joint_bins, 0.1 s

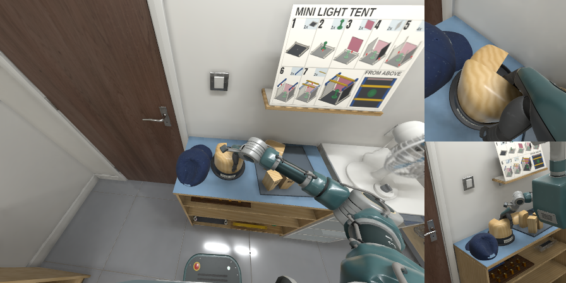R joints 44 43 -62 109 37 -69 60, 521 -80 114, -12 16 -98, 99 6 -11, 75, tips 13 4 124, 20 93 128, 4 94 125, -12 91 122, -26 89 109. Torso joints 838. Base. Camera 132 -1 707, 66 3 -75, 4 -100 0

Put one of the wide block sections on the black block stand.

128 128 128 128 128 128 128 196 129 132 128 129 129 128 128 126 128 128 128 128 128 128 128 128 128 128 128
